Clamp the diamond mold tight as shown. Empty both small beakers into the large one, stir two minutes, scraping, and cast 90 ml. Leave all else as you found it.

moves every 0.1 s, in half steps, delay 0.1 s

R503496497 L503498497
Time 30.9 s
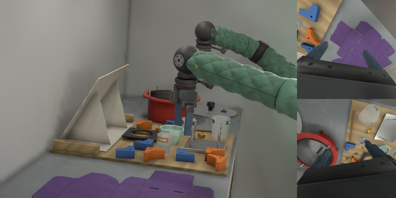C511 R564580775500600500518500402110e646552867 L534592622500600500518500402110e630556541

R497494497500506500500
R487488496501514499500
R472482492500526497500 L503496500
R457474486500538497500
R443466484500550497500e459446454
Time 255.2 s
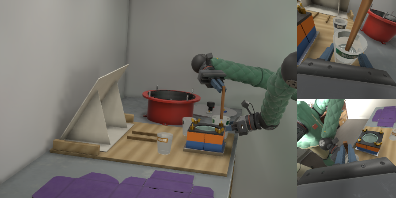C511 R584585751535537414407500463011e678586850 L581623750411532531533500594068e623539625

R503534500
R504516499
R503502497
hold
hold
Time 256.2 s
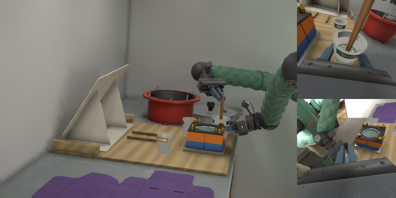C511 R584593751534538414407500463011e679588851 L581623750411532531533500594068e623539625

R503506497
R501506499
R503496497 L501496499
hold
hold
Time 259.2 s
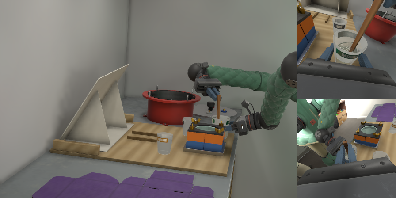C511 R584594758534536413407499463011e680588851 L581623750411532531533500594068e623539625

R546496425
R496496412
R453498431
R426498487e429480472
R428496539e452486481
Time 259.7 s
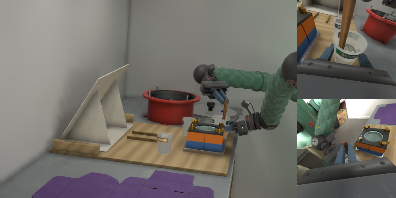C511 R584594743535537414408500462011e678588850 L581623749411532531533500594068e623539624

R465496578e496500499
R512496585e531508511
R559496555
R582494505
R570496451
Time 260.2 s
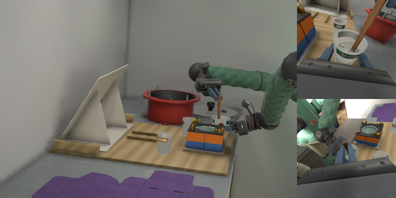C511 R585594758534536413407499463011e681588851 L581623750411532531533501594068e623539625

R537496419
R485498418
R443498444
R425498499
R435496552
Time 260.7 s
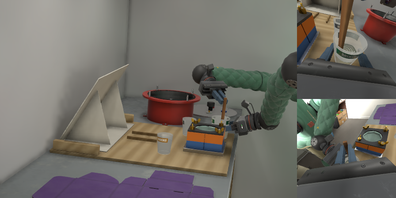C511 R583594743535537414408500462011e677588850 L581623749411532531533500594068e623539624

R477496584
R525496580
R564496543
R583496492
R564496440
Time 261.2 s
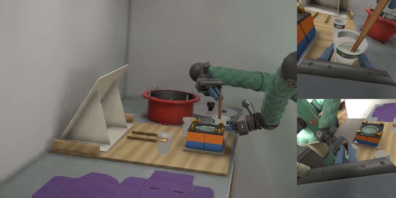C511 R585594758534536413407499463011e681589851 L581623750411532531533501594068e623539625

R527496412
R474496421e438482478
R436498454e422478471
R427496515e443482478
R444498560
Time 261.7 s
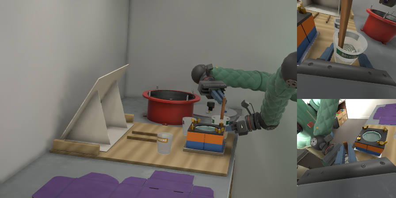C511 R582594743535536414408500462011e676587849 L581623749411532531533500594068e623539625

R488496584
R535496576
R570494532
R582496479
R556498429
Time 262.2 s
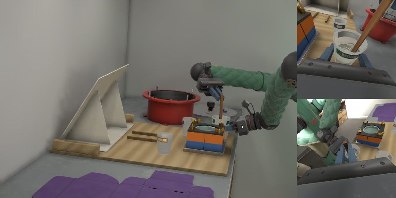C511 R586594758534537413407499463011e683589852 L581623750411532531533501594068e623539625

R515496408
R461496428
R428498471e425478471
R430498529
R455496568
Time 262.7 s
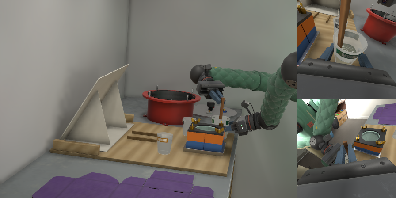C511 R581594744535536414408500462011e675587849 L581623749411532531533500594068e623539625

R505496581
R549496565
R577494519
R579496468
R545496423
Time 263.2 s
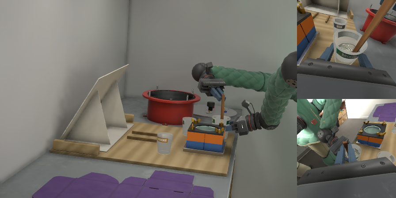C511 R588594757534537413407499463011e684590852 L581623750411532531533501594068e623539625

R501496408
R450498437
R423498484e429478472
R432496540
R463496575
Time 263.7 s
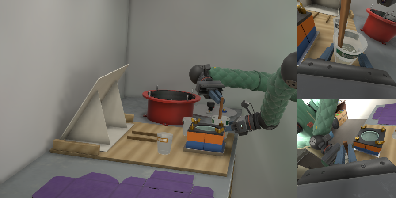C511 R580594745535536414407500462011e675587849 L581623749411532531533500594068e623539625

R515498579
R557496556
R579494508
R575496455
R535496416
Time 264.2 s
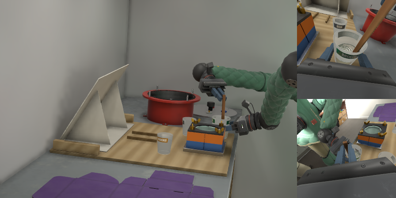C511 R588594757534537413407499463011e684590852 L581623750411532531533501594068e623539625

R489496408
R444498445
R422498499e432480472
R437496553e466486486
R474496578
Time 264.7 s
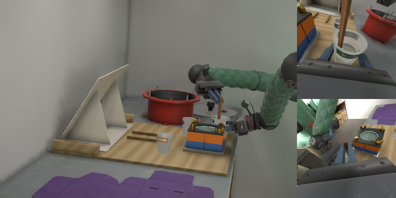C511 R579594746535536414407500462011e674587849 L581623749411532531533500594068e623539625

R525496563
R558496532
R551496508
hold
R504496496
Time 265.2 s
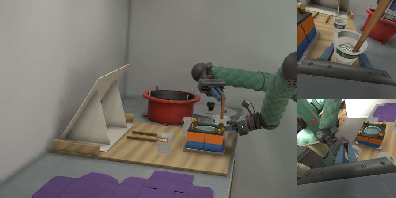C511 R586594757534537413407499463011e682589852 L581623750411532531533501594068e623539625

hold
R503496500
hold
hold
R515496490
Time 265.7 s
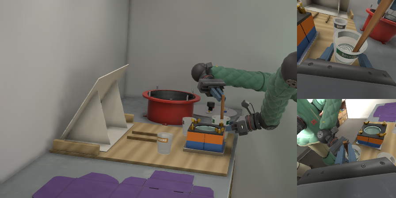C511 R585594757535536414407499463011e682589852 L581623750411532531533500594068e623539625

R541498476
R545498451501502501500
R522496423
R484498422
R446500452
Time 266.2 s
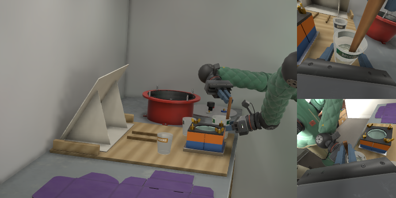C511 R591594745534537414407499463011e684590852 L581623750411532531533501594068e623539624

R429498503
R433498549500500500500
R464496577
R498496585
R536496563
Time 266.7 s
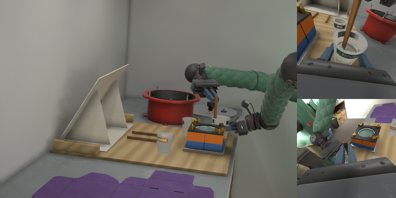C511 R577594753534537414407500463011e674588849 L581623750411532531533500594068e623539625

R562496525
R569496481
R556496446
R529498428
R495498425
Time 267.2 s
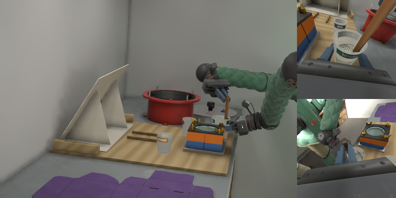C511 R591594752534537414407499463011e685590852 L581623749411532531533501594068e623539624

R467498448
R446498489
R447498529
R465498553
R491496558
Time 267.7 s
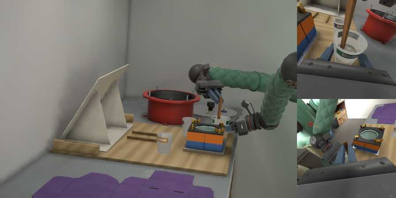C511 R580594748535537414407500463011e675589849 L581623750411532531533500594068e623539625

R517496551
R536496529
R545496500
R539496474
R525496457
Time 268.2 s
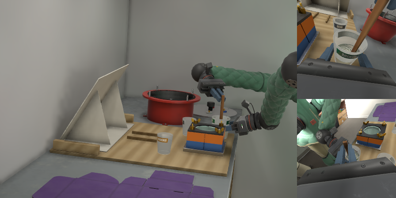C511 R586594755534537414407499463011e682590851 L581623750411532531533501594068e623539625

R505498455
R487498462
R474498483
R472498506
R479498524
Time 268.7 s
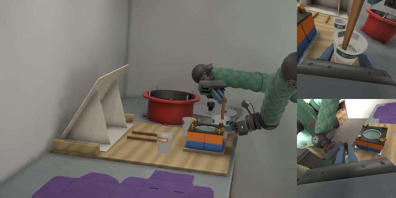C511 R584594748535537414407500463011e678590850 L581623750411532531533500594068e623539625

R492498528
R504496524
R517496514
R521496504
R520496494
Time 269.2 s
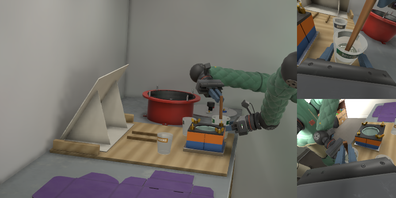C511 R584594753534537414407500463011e679590851 L581623750411532531533500594068e623539625

R511496486
R505498483
R498498487
R494498494
R494498500
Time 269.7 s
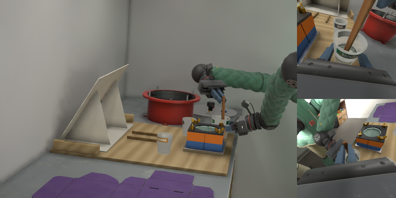C511 R585594751535537414407500463011e680590851 L581623749411532531533500594068e623539625

R496498501
R496498504
R499496507
R503496508
R511496508
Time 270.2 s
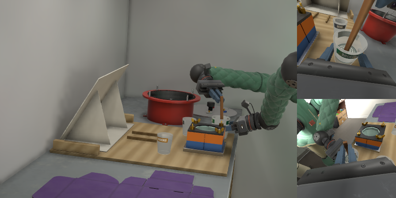C511 R583594752534537414407500463011e679590850 L581623750411532531533500594068e623539625

R517498500
R520498491
R515498479
R508498469
R494498469
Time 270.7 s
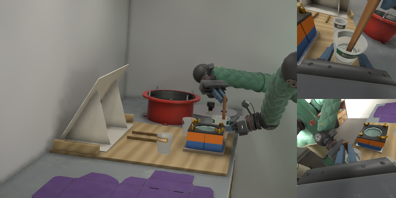C511 R587594751534537414407499463011e681590851 L581623750411532531533500594068e623539625

R480500480
R472498500
R473498521
R486498534
R503496540
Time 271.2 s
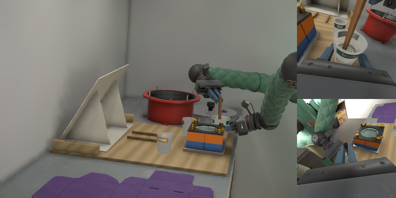C511 R581594751535537414407500463011e677590850 L581623750411532531533500594068e623539625

R523494528
R538494510
R544498484
R538498459
R518498445
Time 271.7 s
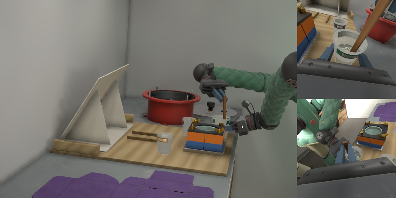C511 R588594754534537414407499463011e683591852 L581623750411532531533500594068e623539625

R494498438
R468498458
R449498492
R448498533
R462498558
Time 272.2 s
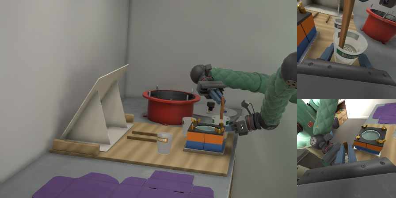C511 R582594746535537414407500463011e676590849 L581623750411532531533500594068e623539625

R492496568
R527496561
R554496533
R568496497
R558496456
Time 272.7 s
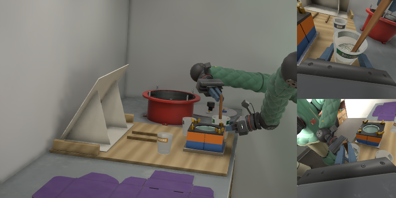C511 R585594759534537413407499463011e682591852 L581623750411532531533501594068e623539625

R537496422
R503498414
R465498430
R438498475
R427498523
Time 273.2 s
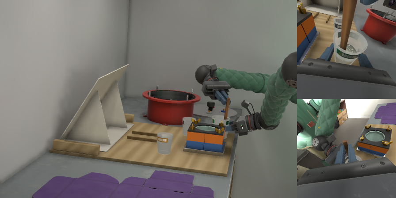C511 R587594742535537414407500462011e679591850 L581623749411532531533500594068e623539624

R445498564
R478496582
R516496569
R551496533
R554496505
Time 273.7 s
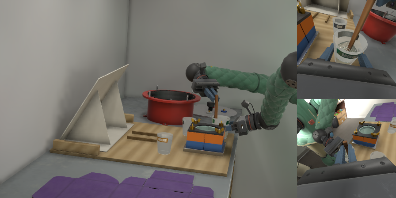C511 R580594757534537414407499463011e677591850 L581623750411532531533500594068e623539625

R534496497
hold
hold
hold
R528496486
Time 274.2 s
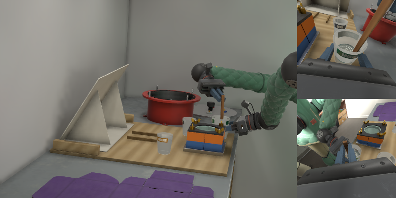C511 R585594757534537414407500463011e682591852 L581623749411532531533500594068e623539624

R549496467
R535496439
R504496422
R461496437
R435496475
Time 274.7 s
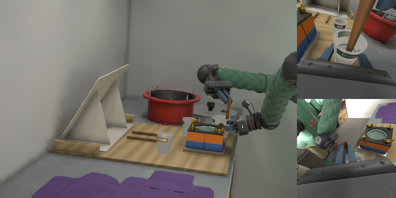C511 R590594745535537414407500463011e682591852 L581623749411532531533501594068e623539624

R432494523
R448492558
R484490577
R519492572
R554492542
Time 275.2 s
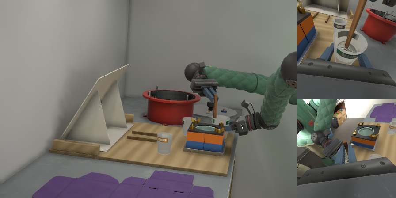C511 R578593755534537414407500463011e674592849 L581623750411532531533500594068e623539625

R571492508
R568492465
R550492434
R512494416
R479494418e439498479 Le497510509
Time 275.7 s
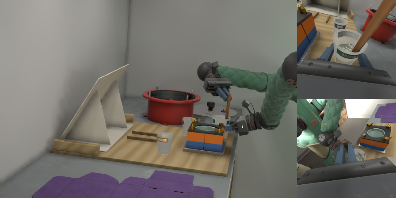C511 R592592750534537414407499463011e685591852 L581623749411532531533500594068e623539624

R444492457
R428488502
R438490549
R464490574
R505490581
